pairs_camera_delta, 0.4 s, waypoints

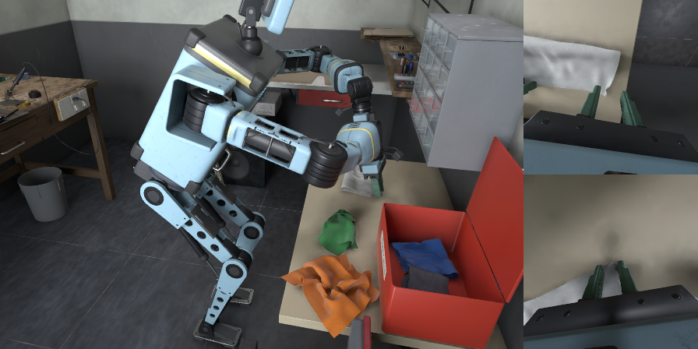R 384 52 1255, 28 87 40, -44 49 -75, 26. L 391 -119 1439, 20 92 33, 40 -38 83, 36. Base. Camera 672, 0 -87 -49

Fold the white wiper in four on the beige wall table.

R: position x=+0 y=+3 z=+1 rotation rx=+0.5 ry=+0.0 rz=+0.0 grip=-23 | L: position x=+0 y=+0 z=+0 | base forward=+0 left=+0 turn_left=+0.0
